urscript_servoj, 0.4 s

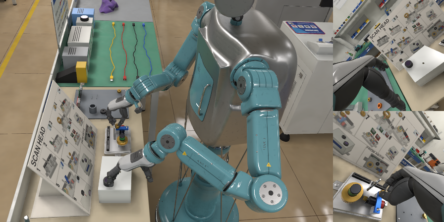R joints 23 5 -47 106 -17 -99 63, 436 -66 882, 0 0 -100, 93 -35 0, 12, tips 21 35 123, 24 62 125, 5 61 125. L joints 9 59 -10 131 40 -77 37, 414 317 987, 1 0 -100, -100 6 -1, 96, tips 15 12 123, 21 -106 124, 4 -107 125. Torso joints 373. Base. Camera 478 917 1775, -19 -74 -64, -98 17 9
servoj([0.3977, 0.0955, -0.8152, 1.8424, -0.2976, -1.7223, 1.0947]) # right
rq_move(224) # right
set_thumb([0.021, 0.035, 0.123]) # right
set_index([0.024, 0.062, 0.125]) # right
set_middle([0.005, 0.061, 0.125]) # right
servoj([0.1535, 1.0280, -0.1718, 2.2908, 0.7044, -1.3358, 0.6475]) # left
rq_move(0) # left
set_thumb([0.015, 0.012, 0.123]) # left
set_index([0.021, -0.106, 0.124]) # left
set_middle([0.004, -0.107, 0.125]) # left
set_torso([0.373])
set_base([0.000, 0.000, 0.0000])

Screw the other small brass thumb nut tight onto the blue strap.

servoj([0.4236, 0.0952, -0.8168, 1.8828, -0.2787, -1.7780, 1.0786]) # right
rq_move(177) # right
set_thumb([0.015, 0.025, 0.125]) # right
set_index([0.024, 0.068, 0.125]) # right
set_middle([0.006, 0.070, 0.125]) # right
servoj([0.1528, 1.0272, -0.1728, 2.2904, 0.7027, -1.3352, 0.6475]) # left
set_base([0.000, 0.000, 0.0003])
